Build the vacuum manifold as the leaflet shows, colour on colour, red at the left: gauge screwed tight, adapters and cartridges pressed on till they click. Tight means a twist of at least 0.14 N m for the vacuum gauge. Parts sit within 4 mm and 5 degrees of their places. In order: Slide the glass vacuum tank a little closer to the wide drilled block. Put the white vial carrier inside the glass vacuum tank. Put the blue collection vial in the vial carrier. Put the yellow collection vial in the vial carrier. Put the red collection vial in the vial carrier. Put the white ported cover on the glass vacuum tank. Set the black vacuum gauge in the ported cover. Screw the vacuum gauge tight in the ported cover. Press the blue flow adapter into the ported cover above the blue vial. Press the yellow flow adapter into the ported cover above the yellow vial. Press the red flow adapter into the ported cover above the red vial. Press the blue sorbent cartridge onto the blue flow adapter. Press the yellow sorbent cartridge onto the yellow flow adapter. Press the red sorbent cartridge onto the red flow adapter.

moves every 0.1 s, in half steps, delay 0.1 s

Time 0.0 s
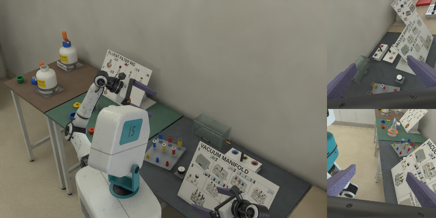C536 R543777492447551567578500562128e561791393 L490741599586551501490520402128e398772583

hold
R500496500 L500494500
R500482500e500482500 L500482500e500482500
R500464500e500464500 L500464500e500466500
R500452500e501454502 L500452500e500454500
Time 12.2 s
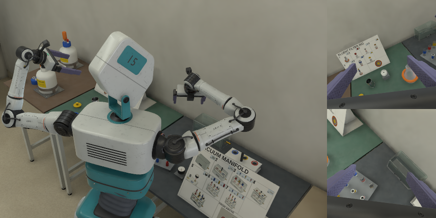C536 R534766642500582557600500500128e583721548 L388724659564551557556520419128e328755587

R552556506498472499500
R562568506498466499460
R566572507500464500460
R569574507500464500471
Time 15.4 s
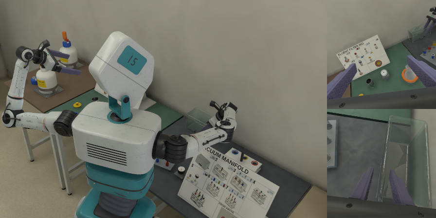C536 R561832665459584537567500574040e569756570 L388724659564551557556520419128e328755587

hold
R500500500500500500460
hold
hold
hold
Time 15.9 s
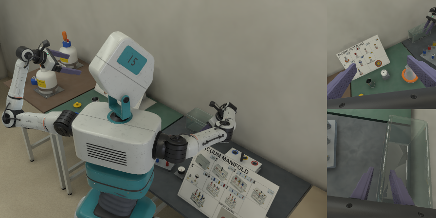C536 R561832666459584537568500574030e568756571 L388723659564551557556520419128e329755587

hold
R500500497500500500500
hold
hold
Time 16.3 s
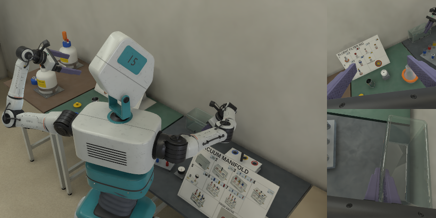C536 R561832666460584537568500573009e569756571 L388724659564551557556520419128e329755587

hold
R498500496500502500500
R497500495500504500500
R493500492500506500500
R495500491500508500500
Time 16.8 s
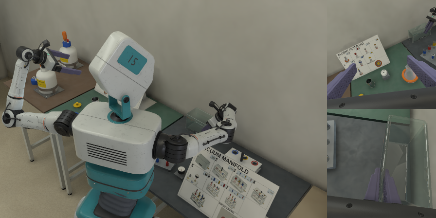C536 R560832665460584538569500572009e570756569 L388724659564551557556520419128e328755587

R495500491500508500500
R493500489500510500500
R493500489500510500500
R493500489500512500500
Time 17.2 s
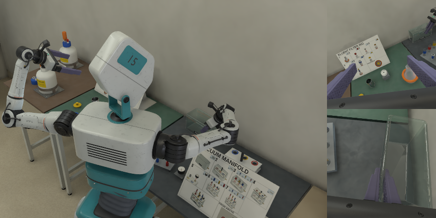C536 R559832664463584540574500568009e573755566 L388724659564551557556520419128e329755587

R493500489500510500500
R496500489500510500500
R496500489500510500500
R496500489500512500500
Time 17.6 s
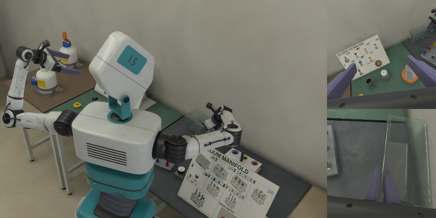C536 R558832662466584543578500563009e576754562 L388724659564551557556520419128e328755587

R494500488500512500500
R496500489500512500500
R496500489500512500500
R496500489500512500500
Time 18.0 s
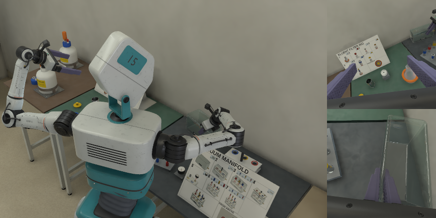C536 R556832660469584545582500557009e578752559 L388724659564551557556520419128e328755587

R496500489500512500500
R498500490500512500500
R499500489500512500500
R497500487500514500500
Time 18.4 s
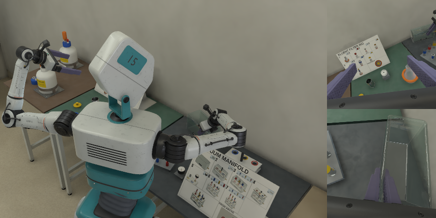C536 R555832659472584547586500551009e580751557 L388724659564551557556520419128e329755587

R497500487500514500500
R495500491500512500500
R496500492500510500500
hold
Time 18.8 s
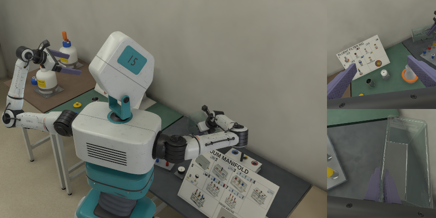C536 R553832657476584549590500544009e581749555 L388724659564551557556520419128e329755587

hold
hold
R501500496500506500500e503490497
R499500494500508500500e504486495
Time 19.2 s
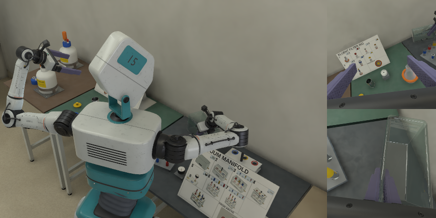C536 R553832657476584549590500543009e581749554 L388724659564551557556520419128e328755587

R499500494500510500500
R501500493500510500500
hold
R501500496500506500525
